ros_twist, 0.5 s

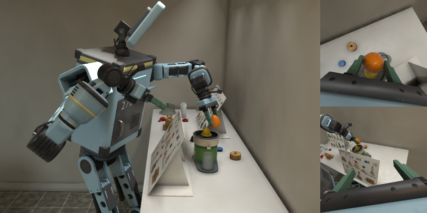R 346 -253 423, 43 71 -56, 86 -52 0, 110. L 444 211 230, 45 -11 -89, -23 -97 1, 58. Base. Camera 868 -1244 714, -43 86 -26, 89 45 1

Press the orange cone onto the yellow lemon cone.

right_twist: {linear: {x: 0.000, y: 0.000, z: 0.000}, angular: {x: 0.00, y: 0.00, z: 0.00}}
right_gripper: {position: 0.110}
left_twist: {linear: {x: -0.070, y: 0.004, z: -0.052}, angular: {x: -0.01, y: 0.00, z: 0.03}}
left_gripper: {position: 0.048}
cmd_vel: {linear: {x: 0.000, y: 0.000}, angular: {z: 0.000}}
